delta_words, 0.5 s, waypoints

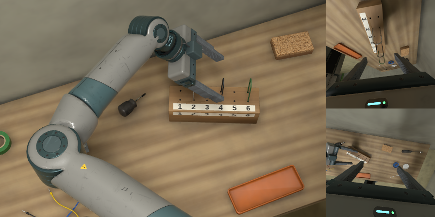R 289 946 756, 0 100 0, 95 0 32, 128. L 97 1202 636, 62 78 -2, 4 -1 100, 104. Camera 1381, -3 91 42, 100 3 0

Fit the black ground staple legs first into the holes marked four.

R right 0 tipaway 0 L right 1 up 76 tipaway 0 open 24
